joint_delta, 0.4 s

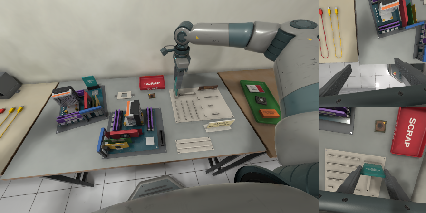R joints 97 39 -99 97 -86 84 -27, 633 -219 105, 0 0 -100, 100 -10 0, 65. L joints -2 116 14 114 -62 89 -151, 426 492 306, 0 0 -100, 3 -100 0, 128. Torso joints 626. Base. Head -12 52. Camera 129 -14 564, 60 -12 -79, -20 -98 0

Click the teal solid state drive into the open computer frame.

R539505522628531528622489 B500500500
